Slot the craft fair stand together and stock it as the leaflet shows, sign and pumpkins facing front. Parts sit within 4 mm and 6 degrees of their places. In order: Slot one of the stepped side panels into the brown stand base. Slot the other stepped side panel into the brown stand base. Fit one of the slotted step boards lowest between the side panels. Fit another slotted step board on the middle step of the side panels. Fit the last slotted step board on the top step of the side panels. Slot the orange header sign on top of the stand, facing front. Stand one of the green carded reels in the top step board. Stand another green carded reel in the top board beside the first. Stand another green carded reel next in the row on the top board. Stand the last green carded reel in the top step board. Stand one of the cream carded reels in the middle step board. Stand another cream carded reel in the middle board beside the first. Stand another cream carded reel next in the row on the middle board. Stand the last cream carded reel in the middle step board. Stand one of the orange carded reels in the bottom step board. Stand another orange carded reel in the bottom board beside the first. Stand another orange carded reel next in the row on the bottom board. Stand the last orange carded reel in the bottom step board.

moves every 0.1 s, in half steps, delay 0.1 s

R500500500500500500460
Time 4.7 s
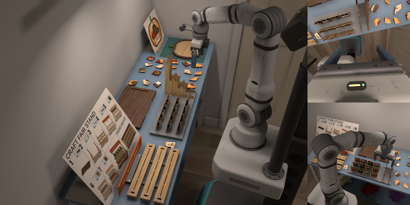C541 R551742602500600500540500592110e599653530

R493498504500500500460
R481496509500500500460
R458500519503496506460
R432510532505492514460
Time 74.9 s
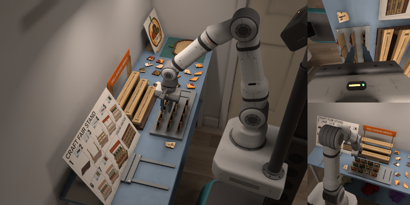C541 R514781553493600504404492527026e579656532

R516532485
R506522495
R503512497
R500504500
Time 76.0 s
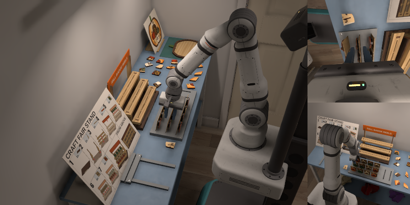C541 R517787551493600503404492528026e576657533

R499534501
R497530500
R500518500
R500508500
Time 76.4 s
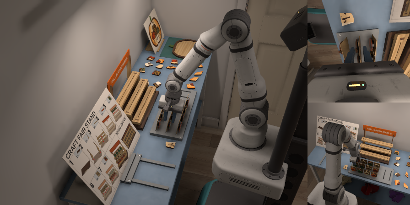C541 R516793551493600503404492528026e570659534

hold
R500498500501500501474
hold
R500500500500500500500
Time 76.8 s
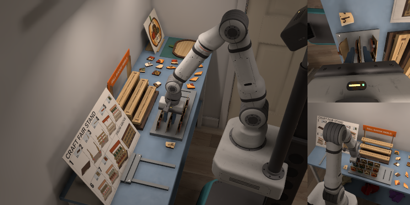C541 R516793551492600504404492527026e570659534

hold
hold
R500500500
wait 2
R500494500
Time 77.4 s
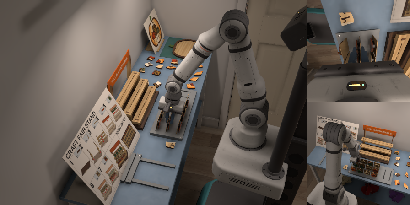C541 R516793551493600504404492527012e570659534

R500488500
R500482500
R500476500
R501462499
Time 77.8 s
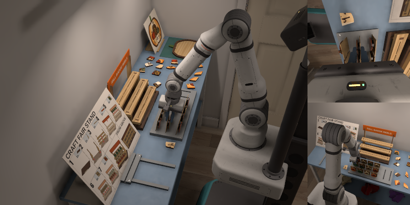C541 R516790551493600504404492527012e573658533

R500444500
R493422504
R478410512
R452414521
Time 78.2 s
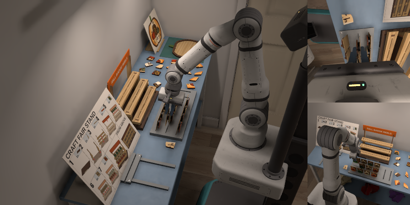C541 R514775552492600504404492527012e584655530

R428428530
R410444538
R404456540
R401468543
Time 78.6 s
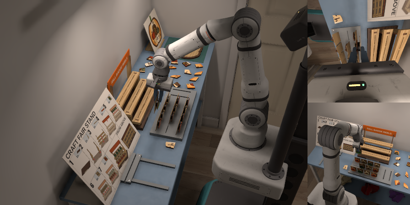C541 R500764558493600503404492527012e580656532

R397476544
R397484544
R397488544
R403496541
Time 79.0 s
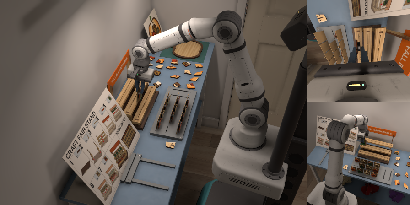C541 R477758568493600503404492527012e561663539

R413502538
R435506529
R455506519
R477508510
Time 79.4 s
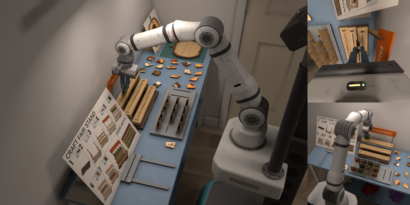C541 R462759575493600503404492527012e549671544

R490508504
R499506501
hold
R500500500
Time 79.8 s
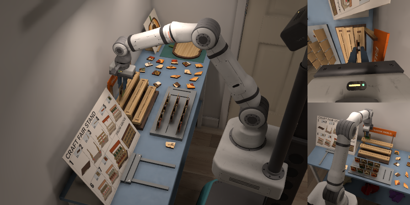C541 R461760575493600504404492527012e547672544

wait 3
R500502500
R500506500
R500508500
R500506500
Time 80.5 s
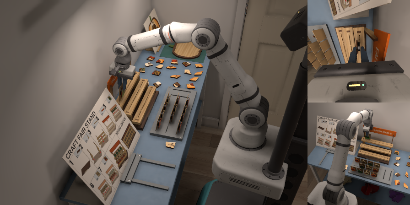C541 R461761575493600504404492527012e547672544

R503504500
R503504500
R500504500
R500504500
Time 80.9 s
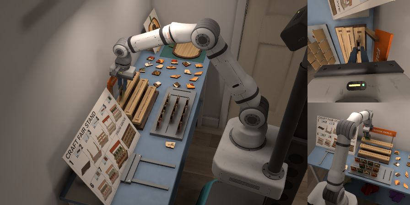C541 R461762575493600504404492527012e547672544

R500506500
R500506500
R500508500
R500508500
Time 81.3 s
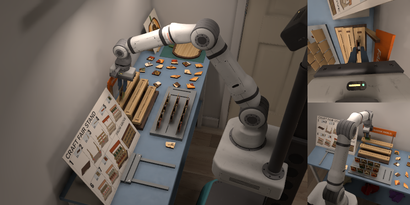C541 R461764575493600504404492527012e546673545

R500506500
R500504500
hold
hold
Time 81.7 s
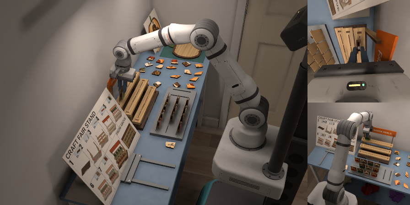C541 R461765575492600504404492527012e546673545

R500500500500500500514
hold
hold
hold
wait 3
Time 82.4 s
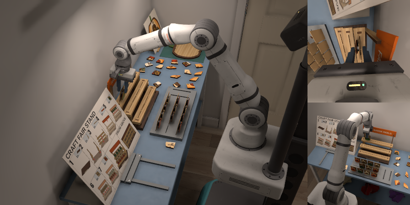C541 R461765576493600504404492527026e546673545

hold
R500498500
R501486499
R503472500
R504456499
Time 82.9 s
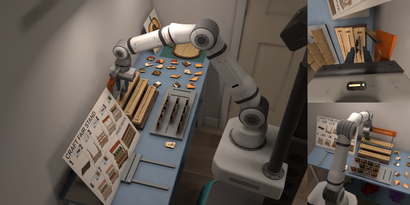C541 R461762575492600504404492527026e547672544

R511452498
R534468493
R559490490
R581510486
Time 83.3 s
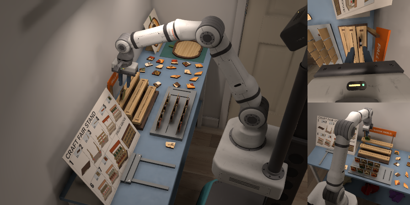C541 R468756574492600504404492527026e554668542

R596524481
R605534479
R604538482
R603542483
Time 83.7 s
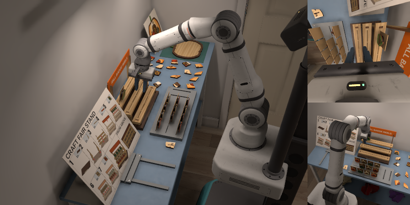C541 R485762571492600504404491527026e564662539

R603544483
R602544481
R600544483
R600548483
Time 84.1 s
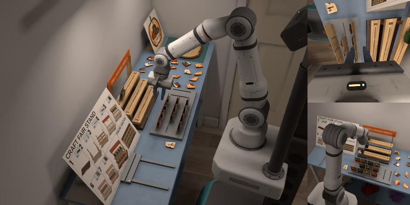C541 R506771567492600504404491527026e577657536

R599548481
R590546484
R579542486
R559534490
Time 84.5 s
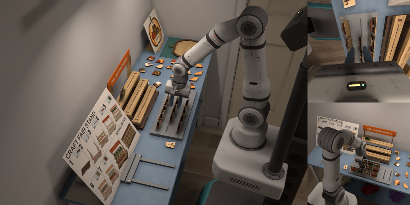C541 R527782563492600504404491527026e586655533

R539526492
R520518495
R510514499
R503508500
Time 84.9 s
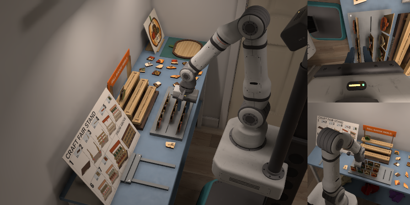C541 R533786562492600504404492527026e587655533

hold
hold
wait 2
R499512501
R499526501
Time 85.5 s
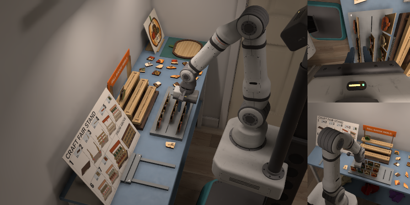C541 R533787562492600504404492527026e586655533

R499534501
R497530500
R499518501
hold
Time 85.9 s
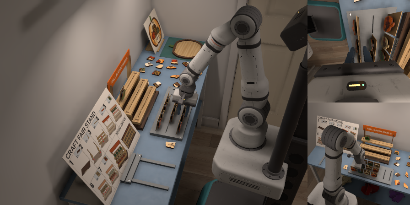C541 R532793562493600503404492527026e580656537

hold
R501500499500500500474
hold
hold
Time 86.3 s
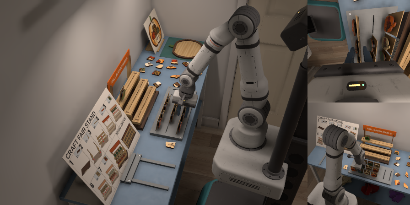C541 R532793562492600504404492527020e579657537

hold
hold
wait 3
R500494500
R500486500
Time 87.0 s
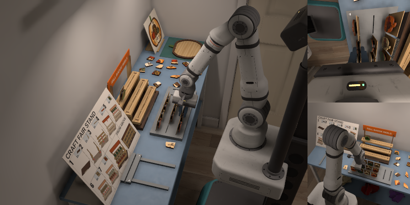C541 R532793562493600504404492527012e580656537

R500480500
R500476500
R500462500
R499444501
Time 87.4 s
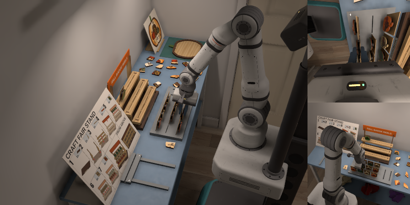C541 R532789562493600504404492527012e585655534

R490422504
R477410510
R449414521
R428426530
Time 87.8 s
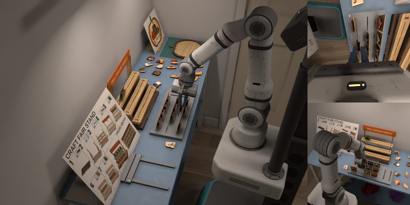C541 R529773564492600504404492527012e594653529

R409442536
R403454539
R399466540
R396474543
